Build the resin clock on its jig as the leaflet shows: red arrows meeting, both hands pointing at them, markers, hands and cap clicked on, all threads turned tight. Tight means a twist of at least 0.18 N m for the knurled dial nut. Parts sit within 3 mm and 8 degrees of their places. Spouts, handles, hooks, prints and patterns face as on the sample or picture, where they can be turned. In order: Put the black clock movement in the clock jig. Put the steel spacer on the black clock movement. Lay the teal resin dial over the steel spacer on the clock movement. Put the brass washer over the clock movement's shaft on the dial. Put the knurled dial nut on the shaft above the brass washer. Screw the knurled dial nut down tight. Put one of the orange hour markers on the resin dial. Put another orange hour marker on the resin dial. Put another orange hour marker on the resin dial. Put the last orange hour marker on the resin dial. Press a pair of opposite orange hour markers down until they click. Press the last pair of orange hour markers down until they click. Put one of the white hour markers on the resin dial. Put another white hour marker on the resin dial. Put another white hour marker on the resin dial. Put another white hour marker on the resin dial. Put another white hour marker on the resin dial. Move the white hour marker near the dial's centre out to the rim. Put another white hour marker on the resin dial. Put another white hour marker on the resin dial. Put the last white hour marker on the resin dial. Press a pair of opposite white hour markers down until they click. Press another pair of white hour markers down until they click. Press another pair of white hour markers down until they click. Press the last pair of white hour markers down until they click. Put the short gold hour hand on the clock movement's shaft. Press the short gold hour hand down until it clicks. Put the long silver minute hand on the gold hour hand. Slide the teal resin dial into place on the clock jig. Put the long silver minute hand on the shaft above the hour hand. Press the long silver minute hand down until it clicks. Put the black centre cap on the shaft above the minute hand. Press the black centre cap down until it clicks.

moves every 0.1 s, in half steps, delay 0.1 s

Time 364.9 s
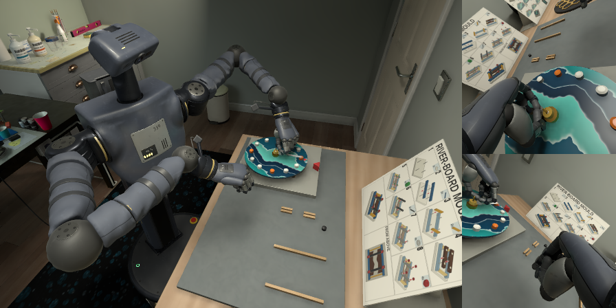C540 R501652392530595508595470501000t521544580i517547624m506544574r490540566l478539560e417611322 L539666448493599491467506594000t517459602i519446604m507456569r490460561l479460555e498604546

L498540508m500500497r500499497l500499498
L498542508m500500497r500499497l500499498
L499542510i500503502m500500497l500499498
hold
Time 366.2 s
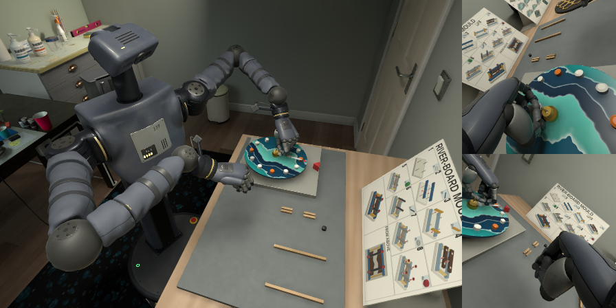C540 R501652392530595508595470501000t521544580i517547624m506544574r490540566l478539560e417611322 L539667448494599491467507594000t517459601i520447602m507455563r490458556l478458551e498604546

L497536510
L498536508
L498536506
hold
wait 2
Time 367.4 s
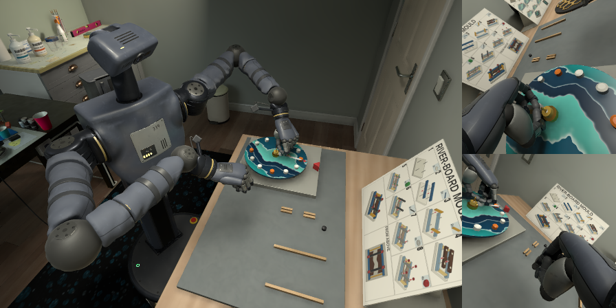C540 R501652392530595508595470501000t521544580i517547624m506544574r490540566l478539560e417610322 L539667448494599490467507594000t517459601i520447602m507455563r490458556l478458551e498604546

L499548510
L501546509
L502546507
L503546505
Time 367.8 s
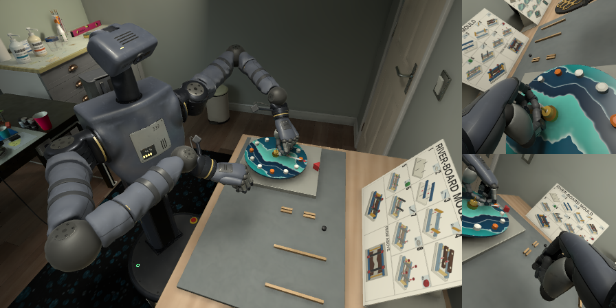C540 R501652392530595508595470501000t521544580i517547624m506544574r490540566l478539560e417611322 L540667448494599490467507594000t517459600i520446602m507455563r490458556l478458551e499604546

L499546504
L497546503
L496546507
L495546509
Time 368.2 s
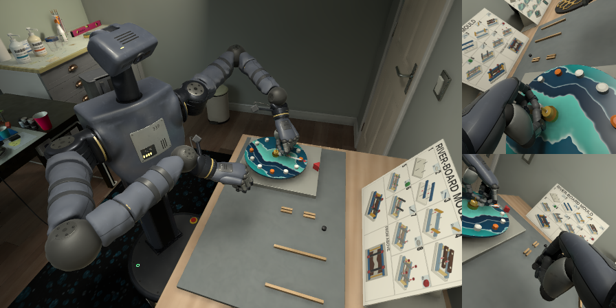C540 R501652392530595508595470501000t521544580i517547624m506544574r490540566l478539560e417611322 L540667448494599490467507594000t517459600i520447601m507455563r490458556l478458551e499604546

L494546511
L496546511
hold
L498546508
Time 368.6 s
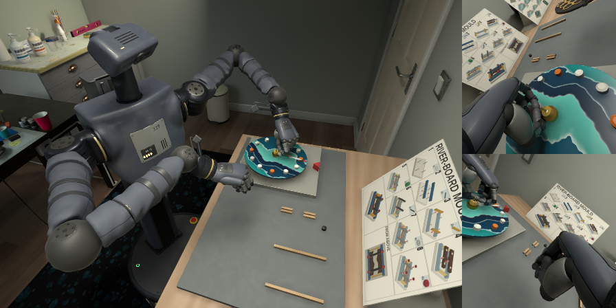C540 R501652392530595508595470501000t521544580i517547624m506544574r490540566l478539560e417610322 L540667448494599490467507594000t517459600i520447601m507455563r490458556l478458551e498604546

hold
hold
L499546508
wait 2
L499546510
L498546512
L498546514
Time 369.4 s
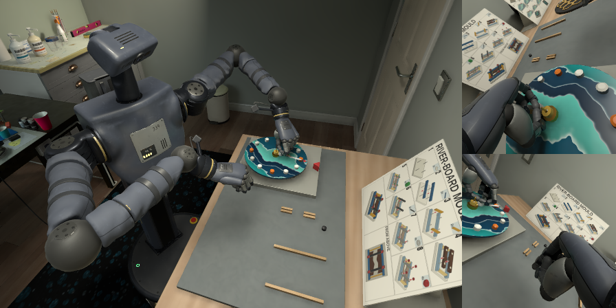C540 R501652392530595508595470501000t521544580i517547624m506544574r490540566l478539560e417610322 L540667448494599490467507594000t517459600i520446601m507455563r490458556l478458551e498604546

L500546513
L503546511
L504546508
L503546505
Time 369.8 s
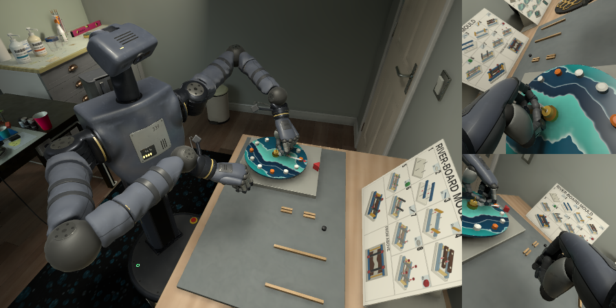C540 R501652392530595508595470501000t521544580i517547624m506544574r490540566l478539560e417610322 L540667448494599490467507594000t518459600i520446601m507455563r490458556l478458551e499604546

L501546504
L498546506
L496546507
L494546511
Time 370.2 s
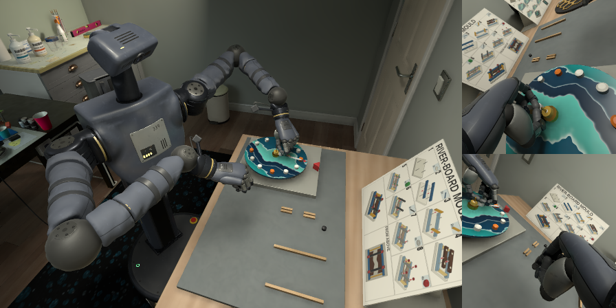C540 R501652392530595508595470501000t521544580i517547624m506544574r490540566l478539560e417610322 L540667448494599490467507594000t517459600i520447601m507455563r490458556l478458551e499604546

L496546513
L498546514
L498546512
L499546508
